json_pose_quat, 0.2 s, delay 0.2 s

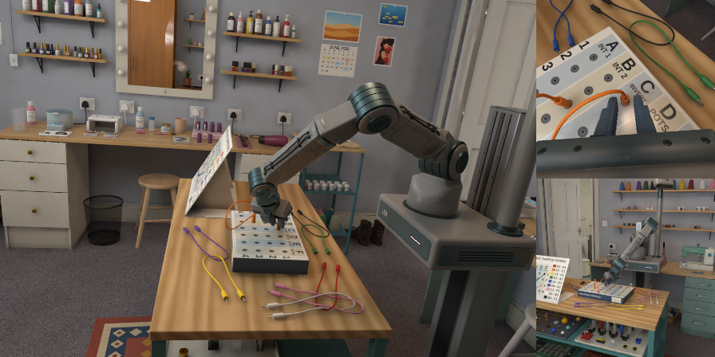R 497 -100 878, -38 -54 -76, -82 57 0, 21. Base. Camera 774 1093 1393, -18 -94 -29, -98 16 9
{"arm": {"position": [0.497, -0.100, 0.878], "rotation": [0.311, 0.433, -0.831, 0.161], "gripper": 0.021}, "base": [0.000, 0.000, 0.000]}

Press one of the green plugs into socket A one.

{"arm": {"position": [0.520, -0.067, 0.955], "rotation": [0.306, 0.434, -0.832, 0.160], "gripper": 0.000}}
